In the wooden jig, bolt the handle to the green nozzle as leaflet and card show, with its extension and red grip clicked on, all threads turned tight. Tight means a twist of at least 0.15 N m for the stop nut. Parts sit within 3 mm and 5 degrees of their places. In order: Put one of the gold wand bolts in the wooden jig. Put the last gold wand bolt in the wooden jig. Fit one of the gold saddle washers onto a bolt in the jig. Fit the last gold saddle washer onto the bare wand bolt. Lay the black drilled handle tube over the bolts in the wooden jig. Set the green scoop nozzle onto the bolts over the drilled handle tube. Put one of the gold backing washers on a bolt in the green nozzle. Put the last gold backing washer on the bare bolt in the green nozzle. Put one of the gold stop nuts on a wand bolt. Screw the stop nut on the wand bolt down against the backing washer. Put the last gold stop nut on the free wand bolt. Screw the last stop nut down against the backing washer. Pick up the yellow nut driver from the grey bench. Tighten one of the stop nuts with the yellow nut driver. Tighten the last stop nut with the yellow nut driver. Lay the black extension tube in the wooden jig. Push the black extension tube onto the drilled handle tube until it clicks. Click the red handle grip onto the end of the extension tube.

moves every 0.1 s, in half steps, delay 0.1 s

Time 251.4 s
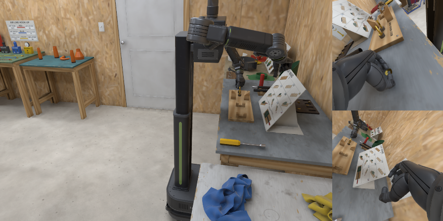C526 R619585514514598515568479571019t514518591i514561592m505536562r492534555l482533550e527533497 L636678720487599499489500599008t515476591i515449592m506463559r492466553l483467548e603574739

hold
Lm500500497r500500498l500500498
hold
hold
L498484499m500500498r500499498l500499498
L499468497
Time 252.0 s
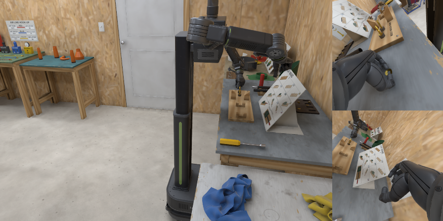C526 R619585514514598515568479571019t514518591i514561592m505536562r492534555l482533550e527533497 L636678720487599499489499599008t515476591i515449592m506463555r492467550l482467545e603574739

L500452482
L502444465498502499500
L504440439496504498500m500499499r500499499l500499499
L508440423495506497500
L507444411494508499500
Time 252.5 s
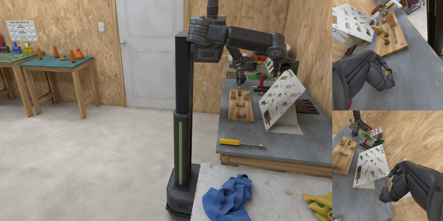C526 R619585514514598515568479571019t514518591i514561592m505536562r492534555l482533550e527533497 L637669715487599499490500599008t515476591i515449592m506463553r492465548l482466543e602566742

L509446408496508500500
L507446407498510499500r499499499
L502446407498512499500
L489450407498514499500
L477454408500516500500
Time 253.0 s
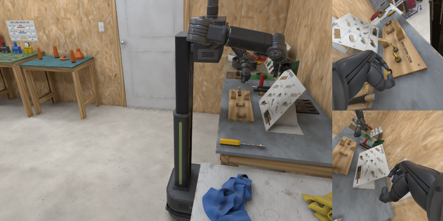C526 R619585514514598515568479571019t514518591i514561592m505536562r492534555l482533550e527533497 L639658695488599498497502600008t515476591i515449592m506462552r491464547l482465543e602561743

L464464408499518502500
L453476407501520503500
L446494407501522503500
L447510415502522501500
L461534440502516501500
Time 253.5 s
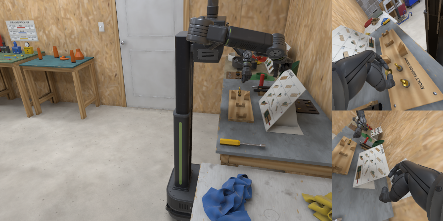C526 R619585514514598515568479571019t514518591i514561592m505536562r492534555l482533550e527533497 L631651675487599501510501599008t515476591i515449592m506462552r491464547l482465543e603563742

L477550466t500494497i501506497
L488542487t500497499i500503500
L495524497t500501502i500499503m500502510r500502509l500502508
Lt500499502i500502502
Lt500497502
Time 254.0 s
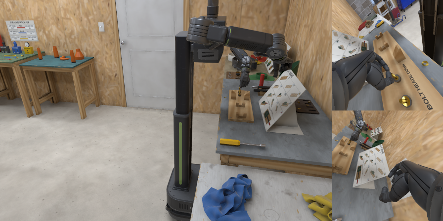C526 R619585513514598515568479571019t514518591i514561592m505536562r492534555l482533550e527533498 L626658667486599502517500598000t515470589i516456590m506463554r491465548l482466544e606572738

Lt500495501i500502500
Lt500495500
Lt500497500
Lt500498498i500503498m500499499r500500499l501500499
L491490504497506501500t500500499i500501499
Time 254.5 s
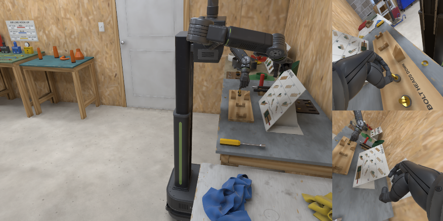C526 R619585513514598515568479571019t514518591i514561592m505536562r492534555l482533550e527533497 L626659667486599502517500598000t514466591i516457592m506464562r491466556l482467550e606573738

L479474510494514499500t500506501i499494500m499500500
L455472518491528500500t499512500i498486500
L426480525487542500500t499513500i498484500r500500501l500500501
L401502531488546501500t500510499m500500501
L386522530494544499500
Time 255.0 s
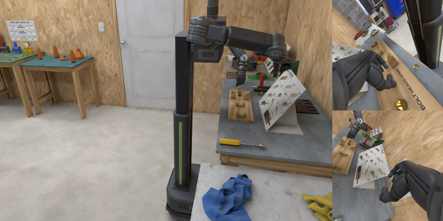C526 R619585513514598515568479571019t514518591i514561592m505536562r492534555l482533550e527533498 L618655670487599499535505594012t514478591i514443592m505464562r491466555l482467550e604568740

L397548517503532499500i500499500
L426572500510520498500
L458582490512508499500
L481580488512502499500
L492558494
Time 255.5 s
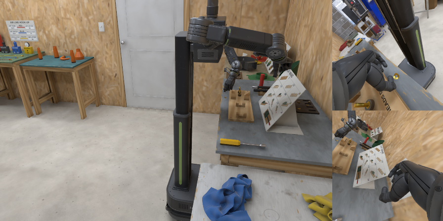C526 R619585514514598515568479571019t514518591i514561592m505536562r492534555l482533550e527533497 L601668672488599505551502586017t514481590i514440592m505464563r491466556l482467551e602573740

hold
hold
L497502501
hold
hold
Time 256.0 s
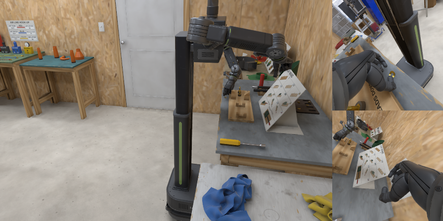C526 R619585514514598515568479571019t514518591i514561592m505536562r492534555l482533550e527533497 L601673671488599507551500586017t514481590i514440592m505464563r491466556l482467551e603579737

hold
hold
hold
L501498503
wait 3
L498502499
L498504499500504500500
L496508500500506500500
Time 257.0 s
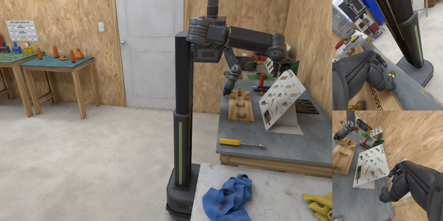C526 R619585513514598515568479571019t514518591i514561592m505536562r492534555l482533550e527533497 L601673672488599507551500586017t514481590i514440592m505464563r491466556l482467551e603579737

L497510501501508498500
L497512501
L497512501
L497512501
L499512502
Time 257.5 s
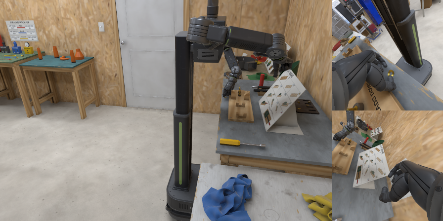C526 R619585513514598515568479571019t514518591i514561592m505536562r492534555l482533550e527533497 L601675671489599508554500584017t514481590i514440592m505464563r491466556l482467551e603581736

L499512502
L499512502
L498512499
L498512499
L497510501
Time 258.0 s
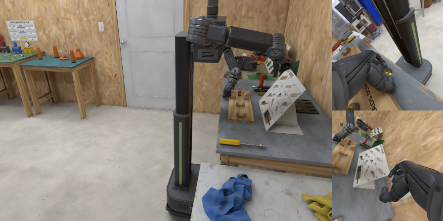C526 R619585513514598515568479571019t514518591i514561592m505536562r492534555l482533550e527533497 L601678671489599508554500584017t514481590i514440592m505464563r491466556l482467551e603583735

L499500502
hold
Li500499501
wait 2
Lr501500500
Lt500499500i500501500
Lt500495500i500505500
hold
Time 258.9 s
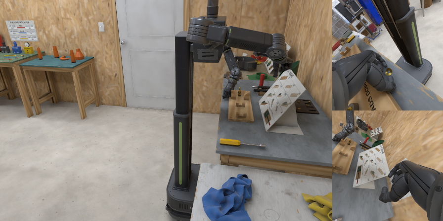C526 R619585513514598515568479571019t514518591i514561592m505536562r492534555l482533550e527533497 L601678671489599508554499584016t514481590i514441591m505464563r492466556l482467551e603584735

Li500505500r499500500
L499500502t500498500i500505500
Lt500498500i500505500
Lt500498500i500505500
Li500501500
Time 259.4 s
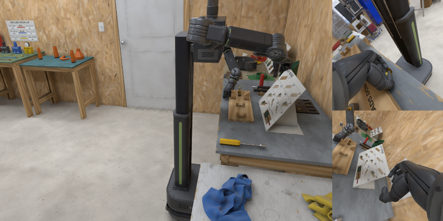C526 R619585513514598515568479571019t514518591i514561592m505536562r492534555l482533550e527533497 L601678671489599508554499584007t514476590i515448592m505464562r491466556l482467551e603584735

Lt500499499i500502499m500500499r500500499l500500499
Lt501497498i501504498m500500497r500500497l500500498
L497502501t501496498i501505497
Lt501494498i501506498m500500497l501500498
Lt500496499i500504499m500500497r500500498l501500498
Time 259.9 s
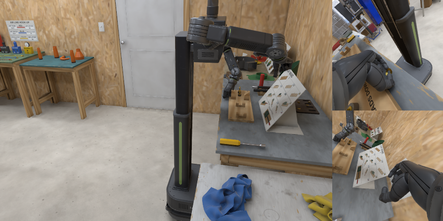C526 R619585513514598515568479571019t514518591i514561592m505536562r492534555l482533550e527533497 L601679671489599508554499584006t515475590i515449591m505464560r491466553l482467549e603584735

Lr500500498
Lt500495498i501505498m500500497r500500498l500500498
Lr500500498l500500498
Lm500500497r500500498
Lr500500498l500499498
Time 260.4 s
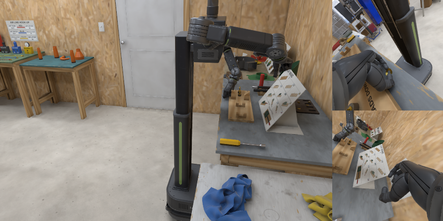C526 R619585513514598515568479571019t514518591i514561592m505536562r492534555l482533550e527533497 L601678671489599508554499584006t514475591i515450591m505464555r492466550l482467546e603584735

Lr500499498
Lm500499499l500499498
hold
L499498502
L497496501m500499499r500499499l500499499
L497494501i501504499
L497494501t500496498i500502500r500499499
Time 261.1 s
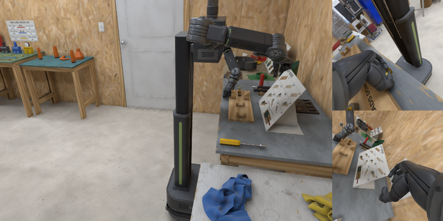C526 R619585513514598515568479571019t514518591i514561592m505536562r492534555l482533550e527533497 L601678671489599508554499584007t514475591i515450591m505462553r492465548l482465543e603583735

Lt501497498m500501502r500500501l501501501
Lm500501503r500500502l501501502
Lm500501503
Lt500498499m500500502r500500502l500501502
hold
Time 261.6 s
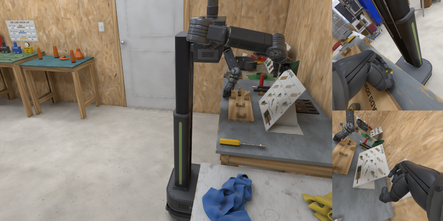C526 R619585513514598515568479571019t514518591i514561592m505536562r492534555l482533550e527533497 L601678671489599508554499584006t515475590i515449592m505463555r492465549l482466544e603583736

L499498502
hold
L499496502
L497496501
L497496501
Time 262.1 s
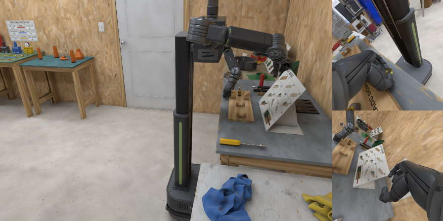C526 R619585513514598515568479571019t514518591i514561592m505536562r492534555l482533550e527533497 L601677671489599508554499584007t515475590i515449592m505463556r492465550l482467546e603583736

hold
hold
L499484502
L501470503
L509456509499502502500
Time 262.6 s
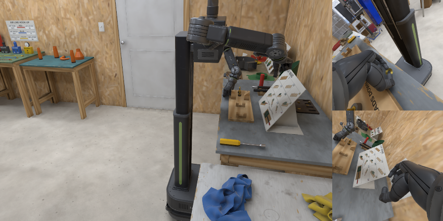C526 R619585513514598515568479571019t514518591i514561592m505536562r492534555l482533550e527533497 L601676672489599508554499584007t515475590i515449592m505463556r492465550l482467546e603582736

L519448516501506503500
L537440521501508503500
L550436521503512504500i501504498
L555428508501514503500t500497499
L553422493501514503500i501505497m500500499r500500499l500499499
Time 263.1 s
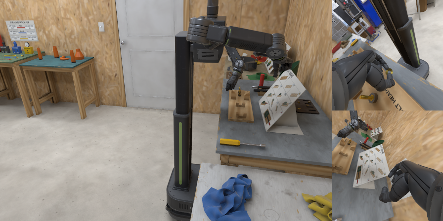C526 R619585514514598515568479571019t514518591i514561592m505536562r492534555l482533550e527533497 L608664675488599509559500581006t515475590i515449592m505463556r492465550l482467546e604574739

L556426479500514500500t500496498m500500498r500500498
L563438469500516500500t500495498i501506497l500499498
L570468464498518499500m500500498r500499498
L572500465496516498500
L553532475496510498500m500499499
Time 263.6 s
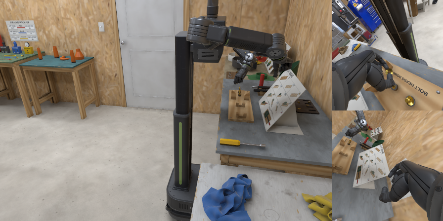C526 R619585513514598515568479571019t514518591i514561592m505536562r492534555l482533550e527533497 L621651670489599510568500574006t514475591i515449592m505463554r492464548l482465544e609574737

L527548487
L506540496
L498522499
Li501504498r500500499
Lt500497499i500503499r499500500
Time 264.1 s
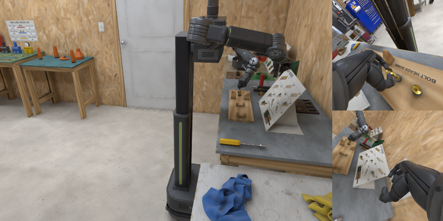C526 R619585514514598515568479571019t514518591i514561592m505536562r492534555l482533550e527533498 L626658667490599509570501571007t514475591i515449592m505462553r492464548l482465543e613582731

L499500502t500498499i500502499m500501502r500501501l501500501
Lm500501503r500501502
L499502502508500502500r500501502l501501502
L497504501522498505500r500500502
L498506499526498506500e527510478
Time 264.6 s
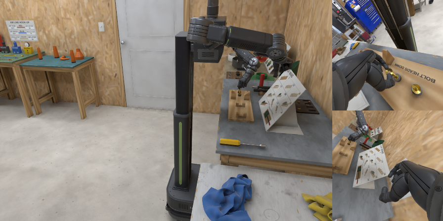C526 R619585513514598515568479571019t514518591i514561592m505536562r492534555l482533550e527533498 L626659667489599512570499571006t514475591i515449592m505463556r492465549l482466545e613582731

L500508500522498505500
L500512500
L499512502
L496512503502500501500
L496512503
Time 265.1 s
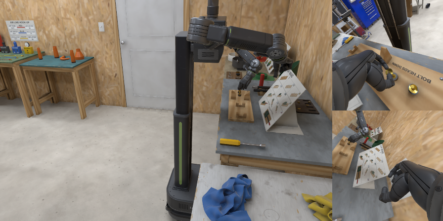C526 R619585513514598515568479571019t514518591i514561592m505536562r492534555l482533550e527533498 L627661667486596523569492572006t514475591i515449592m505463556r492465550l482466546e616584728

L497514501
L499514502
L499514502
L499512502
L497512501
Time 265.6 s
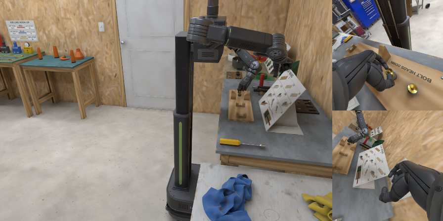C526 R619585513514598515568479571019t514518591i514561592m505536562r492534555l482533550e527533498 L626664667486596524569493572006t514475591i515449592m505463556r492465550l482466546e617586727

L497512501
L497512501
L500512500
L500512500
L499514502
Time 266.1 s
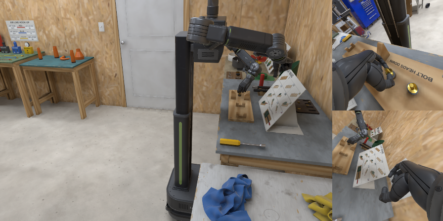C526 R619585513514598515568479571019t514518591i514561592m505536562r492534555l482533550e527533498 L626667667486596524569493572006t514475591i515449592m505463556r492465550l482466546e617587726

L499514502
L497514501
L497512501
L497512501
L499510502
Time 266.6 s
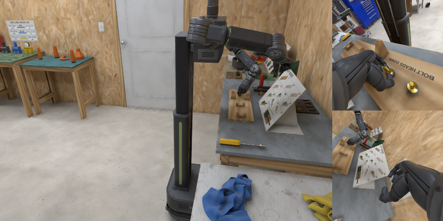C526 R619585513514598515568479571019t514518591i514561592m505536562r492534555l482533550e527533498 L626670667486596524569492572007t514475591i515449592m505463556r492465550l482466546e617589725

hold
hold
hold
Lt500499499i500502499
Lt500500501i500501500
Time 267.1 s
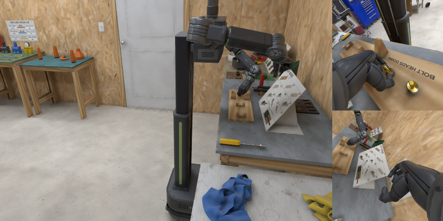C526 R619585513514598515568479571019t514518591i514561592m505536562r492534555l482533550e527533498 L627671667486596524569492572007t514475590i515449592m505463556r492465550l482466546e617589724

Lt500501500i500499500
Lt500502500i500498500
Lt500503500i500497500
Lt499504500i499496500
Lt499507501i499491500m500500502r500500502l500500501
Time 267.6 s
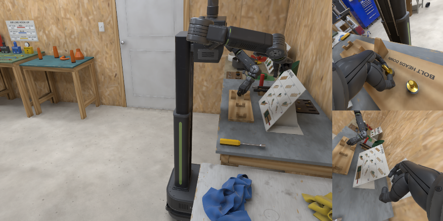C526 R619585513514598515568479571019t514518591i514561592m505536562r492534555l482533550e527533498 L627671667486596524569492572010t514477590i515447592m505463556r492465550l482466546e617589724

L497500501t500504500i499490500m500501504r500501503l500501503
Lt500502500i499494500m500500505r500502503l500501503
Li500499500m500500504r500501503l500501503
hold
Ll500500501
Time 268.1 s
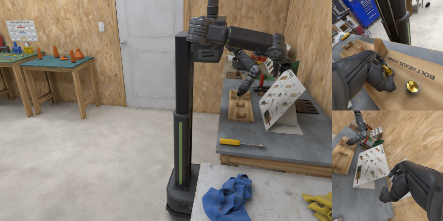C526 R619585513514598515568479571019t514518591i514561592m505536562r492534555l482533550e527533498 L626671667486596524569492572019t514482591i514438592m505463562r492466555l482468549e617589724

Lr500500501
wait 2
L502474496e509484505
L507444490500498500500
L519410494497484496500
L531388505496466495500
L545372521492450494500
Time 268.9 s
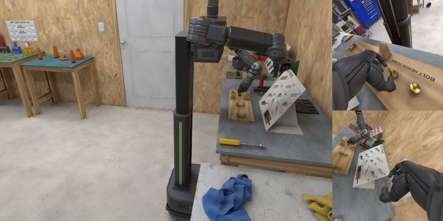C526 R619585513514598515568479571019t514518591i514561592m505536562r492534555l482533550e527533498 L628663666486596523568492573019t514482591i514439592m505463562r492466555l482468550e618585726

L552364535490440493500
L559360543487438491500
L560360546485438490500
L560360549483440489500
L560360549483442489500
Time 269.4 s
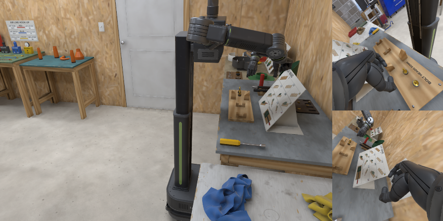C526 R619585514514598515568479571019t514518591i514561592m505536562r492534555l482533550e527533498 L639635672485598510532495594019t514482591i514439592m505463562r492466555l482468550e609565739

L560360549481446488500
L559360548480448487500
L560360549479452485500
L559362548477454484500e440446508
L555372546479460485500
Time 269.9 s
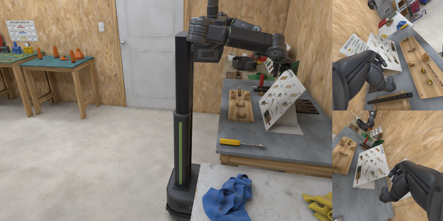C526 R619585514514598515568479571019t514518591i514561592m505536562r492534555l482533550e527533498 L652605681494600492493507599019t514482591i514439592m505463562r492466555l482468550e595544745

L547390540480466486500
L531426527487478491500
hold
hold
hold
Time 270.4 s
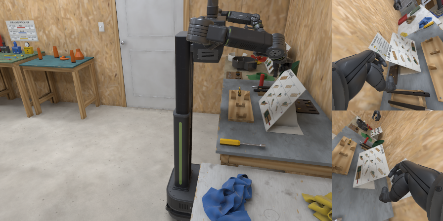C526 R619585514514598515568479571019t514518591i514561592m505536562r492534555l482533550e527533497 L662585688505598480473520594019t514482591i514439592m505463562r492466555l482468550e587539746

hold
hold
B500502502
B500506510
B501513520
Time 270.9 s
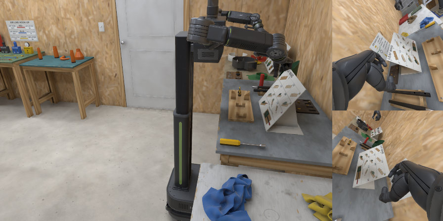C526 R620585514514598515567479571019t514518591i514561592m505536562r492534555l482533550e528533498 L662585689506598480472521594019t514482591i514439592m505463562r492466555l482468550e587539746

B501521531
B500528541
B500533550
B500538558
B500543565
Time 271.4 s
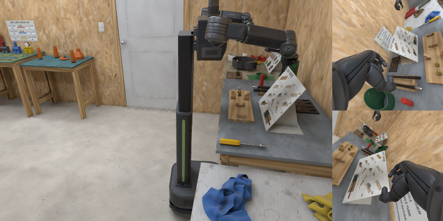C526 R638585539512598517556479580019t514518591i514561592m505536562r492534555l482533550e546533508 L654585718508598481459521589019t514482591i514439592m505463562r492466555l482468550e574539761

B499547571
B499550576
B499552579
B499553580
B499553579
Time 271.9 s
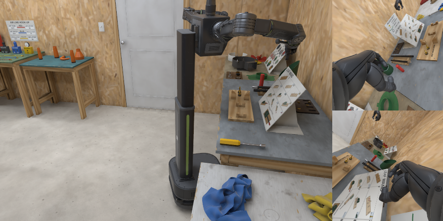C526 R662585593507598520532479592019t514518591i514561592m505536562r492534555l482533550e581533537 L628585770513598484436521574019t514482591i514439592m505463562r492466555l482468550e540539789

B499551578
B499549575
B499546570
B500543564
B500538557
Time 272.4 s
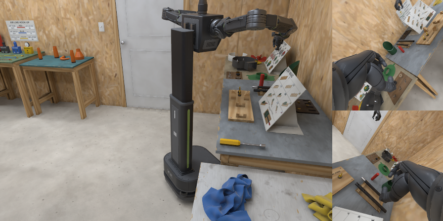C526 R669584653501598520505479598019t514518591i514561592m505536562r492534555l482533550e608533576 L588585813517598488418521554019t514482591i514439592m505463562r492466555l482468550e498538806

B500532549
B500526540
B501519530
B501512519
hold
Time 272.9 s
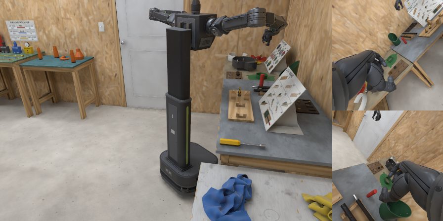C526 R666584686498598520490480597019t514518591i514561592m505536562r492534555l482533550e619533603 L561585831519598491411521540019t514482591i514439592m505463562r492466555l482468550e470539811

hold
hold
hold
hold
hold
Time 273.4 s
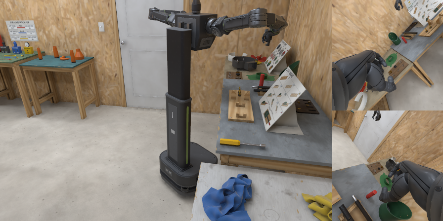C526 R667585686498598521489479597019t514518591i514561592m505536562r492534555l482533550e620533606 L561585831519598491411521540019t514482591i514439592m505463562r492466555l482468550e469539811

hold
hold
hold
hold
Rt500499502i500502503m500500503
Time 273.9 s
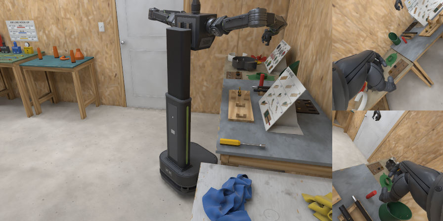C526 R667585686498598521489479597019t514518591i514561592m505536562r492534555l482533550e620533606 L561585831519598491411521540019t514482591i514439592m505463562r492466555l482468550e469539811

Rt501492509i500510510m499503517r500497508l500500502
Rt500482513i501521513m498521536r499508532l501500520
Rt501475510i503524508m498542539r497536546l498517538
Rt499480504i504514502m499549525r498552537l493546536
Ri503507499m500531508r499546516l493550518
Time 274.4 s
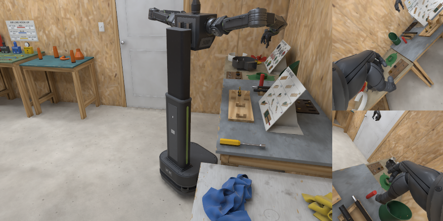C526 R667585686498598521489479597065t514497605i515586605m503563603r490550597l482538580e620533606 L561585831519598491411521540019t514482591i514439592m505463562r492466555l482468550e469539811

Rm500517500r500526501l496539499
Rt499498499r500512498l500515495
Rl501506497
Rr500503499l501503498 E488499
Rl500503499 E465498
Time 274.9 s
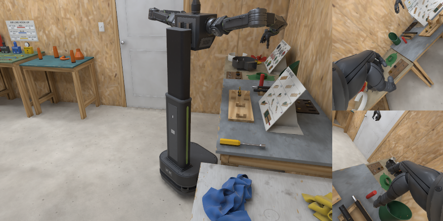C526 R667585686498598521489479597081t513490603i517590604m503589606r489589602l477585587e620533606 L561585831519598491411521540019t514482591i514439592m505463562r492466555l482468550e469539811

E435497
E403496
E376495
E355494
E343493
